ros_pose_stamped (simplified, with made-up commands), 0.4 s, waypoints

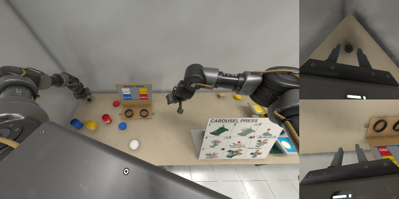R 539 21 204, 31 18 -93, -53 85 -1, 38. L 457 735 47, 21 27 -94, 80 -60 0, 51. Base. Head 20 52. Camera 121 26 729, 58 21 -78, 34 -94 0
right_pose: {position: {x: 0.5390, y: 0.0212, z: 0.2038}, orientation: {x: -0.275, y: 0.944, z: 0.045, w: 0.175}}
right_gripper: {position: 0.0380}
left_pose: {position: {x: 0.4568, y: 0.7346, z: 0.0470}, orientation: {x: -0.881, y: -0.440, z: -0.157, w: 0.077}}
left_gripper: {position: 0.0510}
base: {forward: 0.0000, left: 0.0000, turn_left: 0.000}
head: {pan: 0.350, tilt: 0.902}

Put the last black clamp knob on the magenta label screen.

right_pose: {position: {x: 0.5390, y: 0.0212, z: 0.2040}, orientation: {x: -0.275, y: 0.944, z: 0.045, w: 0.175}}
left_pose: {position: {x: 0.4569, y: 0.7343, z: 0.0221}, orientation: {x: -0.883, y: -0.436, z: -0.157, w: 0.076}}
head: {pan: 0.348, tilt: 0.902}
